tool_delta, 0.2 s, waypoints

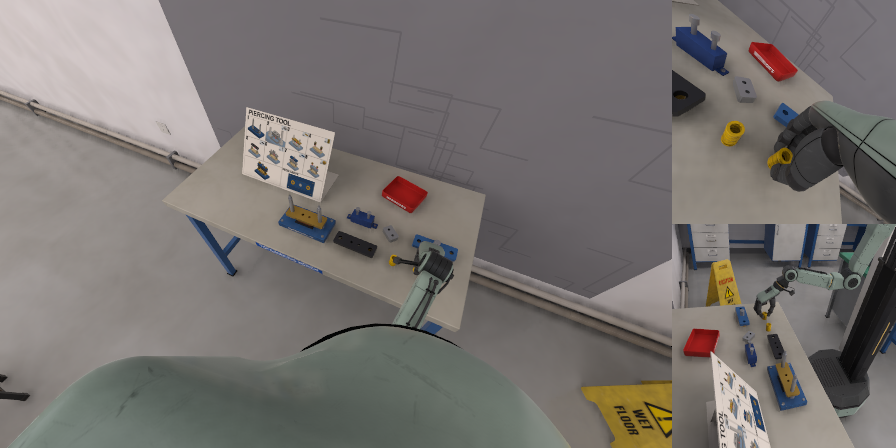R 293 868 444, -1 100 0, 43 0 90, 19, tips 20 37 149, 31 74 150, 8 75 150, -14 51 67. Base. Camera 1713, 0 81 59, 100 0 0

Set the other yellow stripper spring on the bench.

R500500510500500500485t501515497i498492498m500493498r500500500 B500500500
